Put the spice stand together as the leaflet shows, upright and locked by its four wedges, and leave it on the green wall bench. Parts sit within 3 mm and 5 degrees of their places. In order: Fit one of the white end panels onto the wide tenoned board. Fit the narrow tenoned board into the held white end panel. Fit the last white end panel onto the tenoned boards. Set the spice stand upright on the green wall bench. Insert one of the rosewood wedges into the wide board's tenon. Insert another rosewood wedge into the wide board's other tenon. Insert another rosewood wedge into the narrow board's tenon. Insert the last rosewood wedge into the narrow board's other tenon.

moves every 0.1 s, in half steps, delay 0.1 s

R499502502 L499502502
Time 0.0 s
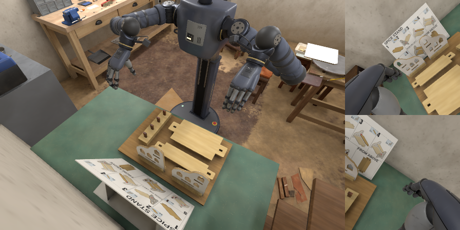C551 R446629406500600500438500422096t515488623i521606624m504606625r487607622l472604602e428609494 L558619365500600500562500578096t515512623i521394624m504394625r487393622l472396602e632623402

B501500498
B502500491
B504500481
B506500471
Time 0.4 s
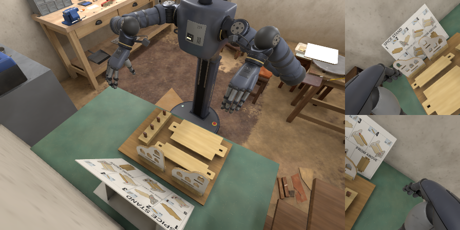C551 R444629407500600500437500423096t515488623i521606624m504606625r487607622l472604602e427609495 L556619364500600500563500577096t515512623i521394624m504394625r487393622l472396602e631623401

R493504501 L494502500 B508500463
L491502501 B510500455
B512499448
R493504501 L493502501 B514499441
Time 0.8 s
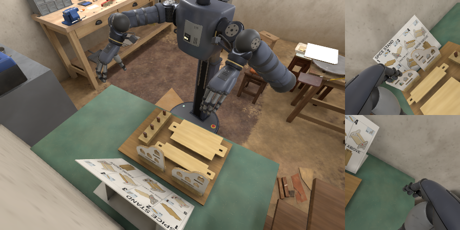C551 R429629418500600500428500431096t515488623i521606624m504606625r487607622l472604602e423609506 L535619362500600500572500569096t515512623i521394624m504394625r487393622l472396602e616623391

B515499435
B516499430
R501502503 B517499425
B518499422
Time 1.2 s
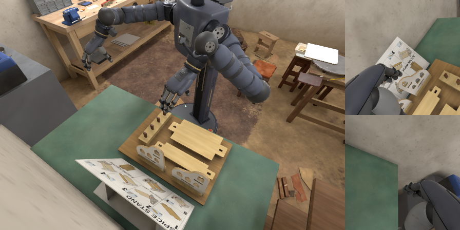C551 R407629440500600500415500447096t515488623i521606624m504606625r487607622l472604602e419609527 L498620364500600500585500553096t515512623i521394624m504394625r487393622l472396602e586623376

L499502502 B518499420
B518498418
R499502502 L499502502 B518498418
B518498420
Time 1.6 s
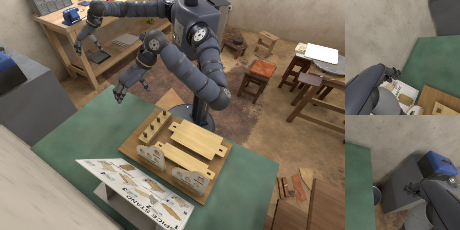C551 R387629473500600500405500469096t515488623i521606624m504606625r487607622l472604602e420609553 L457620376500600500595500531096t515512623i521394624m504394625r487393622l472396602e545623367

B518498423
B518499425
B517499429
B515499433
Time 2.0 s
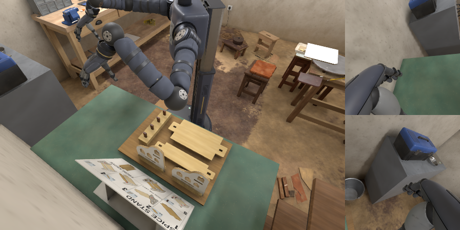C551 R375629507500600500400500492096t515488623i521606624m504606625r487607622l472604602e426609578 L421620397500600500600500508096t515512623i521394624m504394625r487393622l472396602e504623367

B513499438
B512499446
R503500499 B511499453
R502502496 L503502497 B509499461
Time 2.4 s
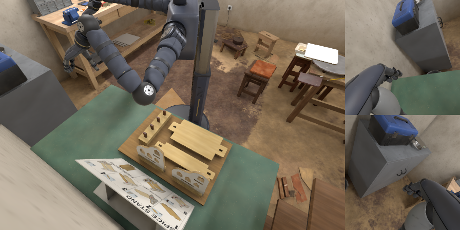C551 R372629535500600500400500510096t515488623i521606624m504606625r487607622l472604602e436609596 L398619418500600500600500490096t515512623i521394624m504394625r487393622l472396602e472623375

B507499470
L503502497 B505499479
B502499488
R502500496 L503502497 B499499495
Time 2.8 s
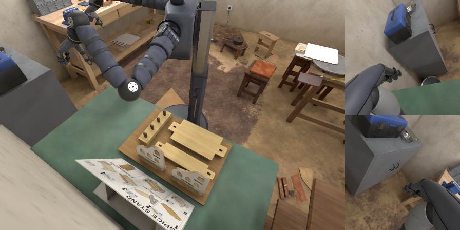C551 R372629548500600500402500518096t515488623i521606624m504606625r487607622l472604602e442609605 L388620429500600500598500482096t515512623i521394624m504394625r487393622l472396602e457623381

B491499494
L503502497 B479500487
B467500477
L512496503 B456501469
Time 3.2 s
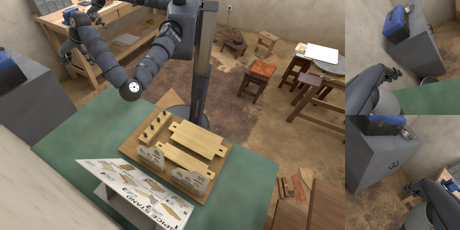C551 R378630549501600500402501520096t515488623i521606624m504606625r487607622l472604602e447609605 L392620430501600500598499480096t515512623i521394624m504394625r487393622l472396602e459623381

R511496505 B448502464
B441502460
B437502459
B435503458
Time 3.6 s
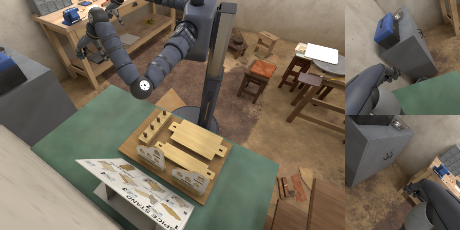C551 R407629558500600500405500530096t515488623i521606624m504606625r487607622l472604602e478609607 L409619439500600500595500470096t515512623i521394624m504394625r487393622l472396602e469623382

B436503457
B438503461
B444502466
B452502471
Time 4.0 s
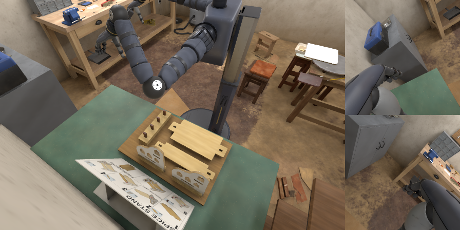C551 R442629565500600500409500541096t515488623i521606624m504606625r487607622l472604602e518609605 L429619447500600500591500459096t515512623i521394624m504394625r487393622l472396602e481623383

B462502476
B473501483
R491506501 L493506501 B485501493
B495501500
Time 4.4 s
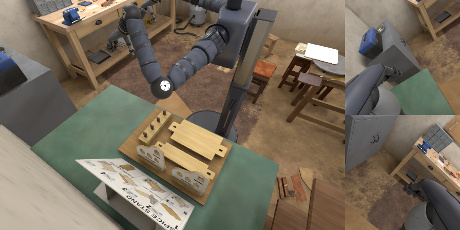C551 R461629567500600500412500547096t515488623i521606624m504606625r487607622l472604602e542609601 L440619449500600500588500453096t515512623i521394624m504394625r487393622l472396602e489623383

L492506499 B500501506
B501501514
B500501521
L502502496 B500501528
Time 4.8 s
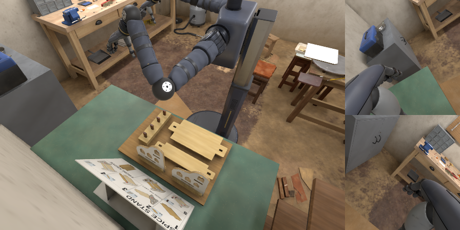C551 R458629564500600500411500545096t515488623i521606624m504606625r487607622l472604602e542609600 L440620446500600500589500455096t515512623i521394624m504394625r487393622l472396602e491623381

R502500496 B500501534
B500501541
R494506500 L496506500 B500501546
B500501552
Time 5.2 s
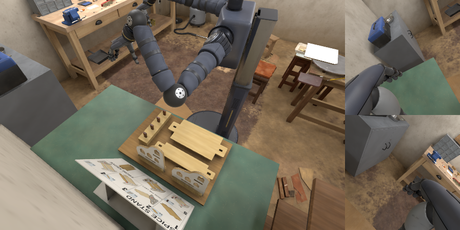C551 R451629548500600500406500535096t515488623i521606624m504606625r487607622l472604602e530608594 L446619429500600500594500465096t515512623i521394624m504394625r487393622l472396602e502623372

L496504498 B500501557
B500501563
B500501567
R497502497 B500501571
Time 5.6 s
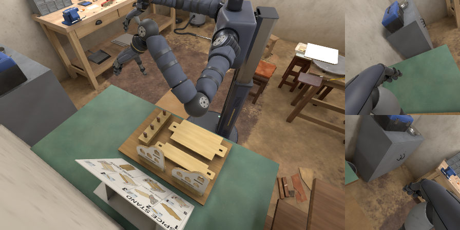C551 R440629523500600500402500518096t515488623i521606624m504606625r487607622l472604602e512609582 L458619404500600500598500482096t515512623i521394624m504394625r487393622l472396602e522623359

B501501576
L501502498 B501501581
B500501581
B499501582
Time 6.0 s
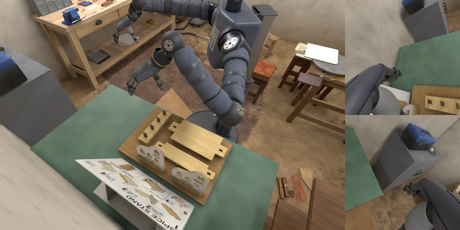C551 R434629487500600500400500494096t515488623i521606624m504606625r487607622l472604602e491608563 L478619376500600500600500506096t515512623i521394624m504394625r487393622l472396602e552622347

L504502500 B499502584
B498502585
B498502585
B499502584
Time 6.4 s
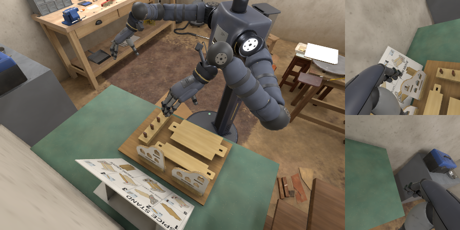C551 R441628449499600500405499470096t515488623i521606624m504606625r487607622l472604602e474608535 L511619353499600500595501530096t515512623i521394624m504394625r487393622l472396602e585623342

B500502583
B500502580
B499502577
B499502574
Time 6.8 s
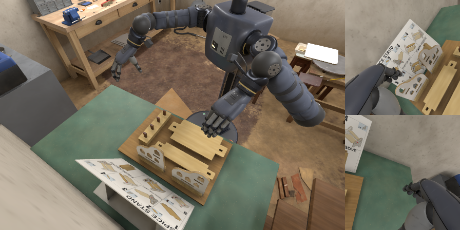C551 R452629412500600500415500447096t515488623i521606624m504606625r487607622l472604602e464609504 L544620336500600500585500553096t515512623i521394624m504394625r487393622l472396602e619624345

B499502571
L490502498 B499502567
B499502563
R498502499 B499502559
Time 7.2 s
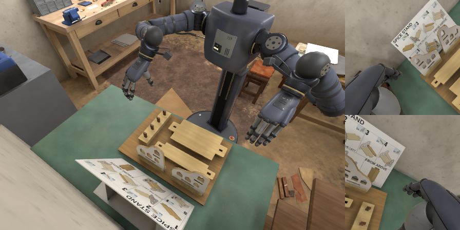C551 R469629385500600500428500430096t515488623i521606624m504606625r487607622l472604602e462609476 L575620330500600500572500570096t515512623i521394624m504394625r487393622l472396602e648624355

B499502554
L496500500 B499502549
B499502544
B498502536
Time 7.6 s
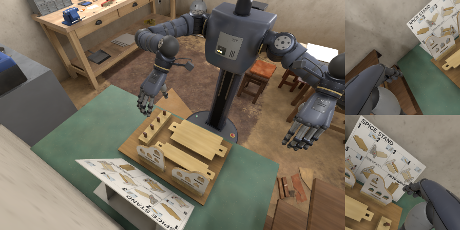C551 R487629365499600501440500420096t515488623i521606624m504606625r487607622l472604602e464609457 L600621328499600501560500580096t515512623i521394624m504394625r487393622l472396602e668623367

B498502530
L483498504 B498502523
R488510497 B499502517
R484510496 L482504490 B499502509
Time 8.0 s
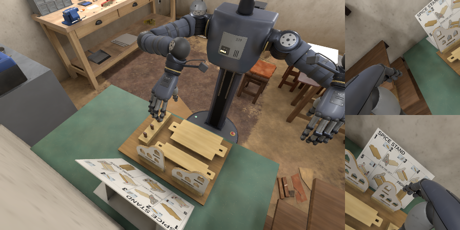C551 R497628360499600500447499415096t515488623i521606624m504606625r487607622l472604602e465609447 L613619332499600499553501585096t515512623i521394624m504394625r487393622l472396602e677624373

hold
hold
L487500499
R497504497
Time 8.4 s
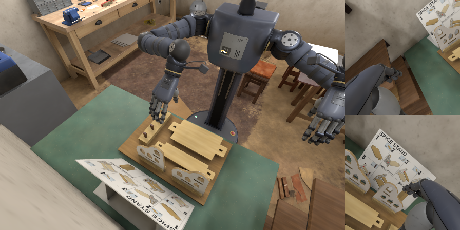C551 R496629359500600500448500415096t515488623i521606624m504606625r487607622l472604602e465610447 L613619332500600499552501585096t515512623i521394624m504394625r487393622l472396602e676624373

hold
hold
hold
hold
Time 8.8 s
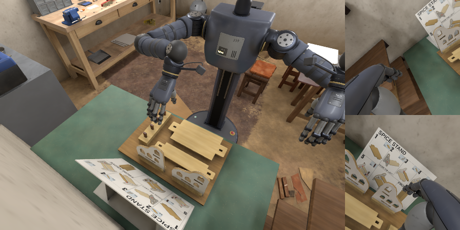C551 R494630358501600500448500415096t515488623i521606624m504606625r487607622l472604602e466609445 L610619331501600500552500585096t515512623i521394624m504394625r487393622l472396602e679624375

hold
L515504500
B500500500
R494506500499502497500 L492502499
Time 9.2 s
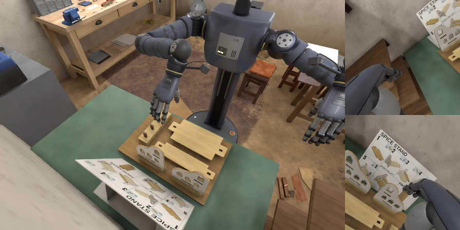C551 R498629358499600500448500415096t515488623i521606624m504606625r487607622l472604602e467608444 L614619331500600500552500585096t515512623i521394624m504394625r487393622l472396602e682623378

R494510500499502493500
R498512499499504487500e502494501
R504514500497506481500e500488500
R515514500496508479500e499488502
